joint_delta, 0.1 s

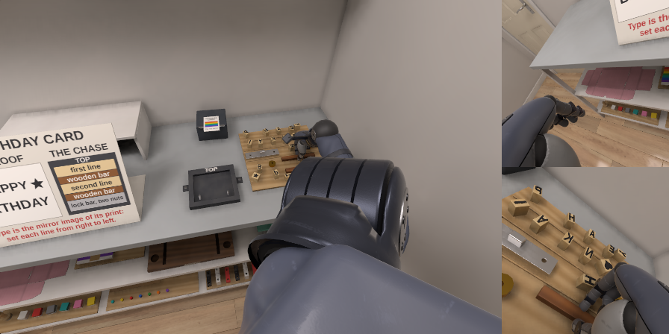R joints -24 27 58 94 32 -64 5, 242 -695 25, 0 0 -100, 62 -78 0, 3, tips 15 35 124, 16 61 125, 6 44 66, -9 40 59, -21 40 53. L joints 57 46 -70 95 38 -62 54, 611 228 99, 0 0 -100, -100 0 0, 96, tips 15 12 123, 21 -106 124, 4 -106 125, -13 -107 122, -28 -104 102. Torso joints 795. Base. Head -60 48. Camera 89 -68 654, 33 -58 -75, -87 -50 0

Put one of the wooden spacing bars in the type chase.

R496509508526503471513497t501510497i502490497m500500497r500501499l500501499 B500500500 E500500
